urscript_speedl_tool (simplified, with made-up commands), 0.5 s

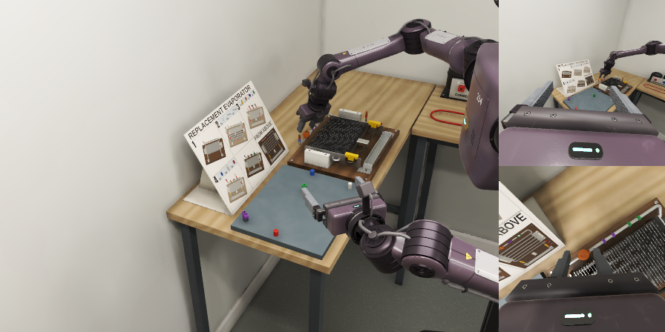R 163 939 1636, -24 90 38, 85 1 53, 44. L 143 642 856, -29 7 95, 96 2 29, 110. Base. Camera 1045, -3 56 83, 100 5 0

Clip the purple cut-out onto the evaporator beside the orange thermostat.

right: speedl(in_tool([-0.058, -0.162, -0.082, 0.23, 0.02, -0.47]), a=5)
right: rq_move(153)
left: speedl(in_tool([0.000, -0.001, -0.001, 0.00, 0.00, 0.00]), a=5)
left: rq_move(0)
set_base([0.000, 0.000, 0.000])
